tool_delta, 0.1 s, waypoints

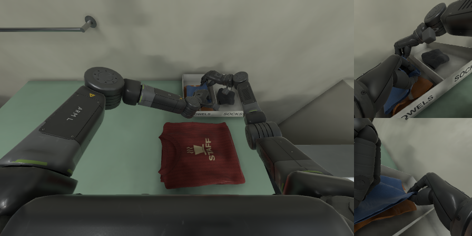R 166 512 593, -40 86 32, -67 -51 53, 0, tips 17 38 126, 23 51 126, 9 51 127, -13 47 121, -28 49 110. L 170 513 445, 44 86 24, -20 36 -91, 0, tips 16 -42 123, 22 -56 125, 5 -52 125, -13 -48 122, -27 -51 110. Base. Head 0 54. Camera 573, 0 84 55, 100 0 0

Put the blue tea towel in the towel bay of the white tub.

R494487506495500500500t503534483i496482492m497488493r500500500l500501500 L504502512501493503500t502477489i498516493m500507496r500499500l500500500 B500499500 E499500
